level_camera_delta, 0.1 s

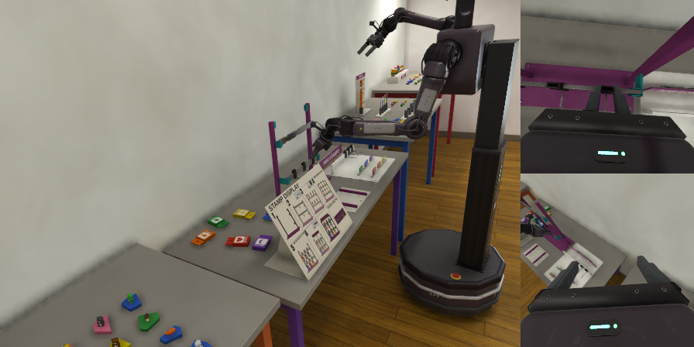R 599 219 2196, -74 66 -7, -13 -4 99, 110. L 201 639 1673, -48 81 33, 56 0 83, 23. Base. Camera 800, -4 39 92, 99 11 0

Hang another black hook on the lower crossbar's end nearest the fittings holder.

R500500500 L500501500500500500519 B500500500
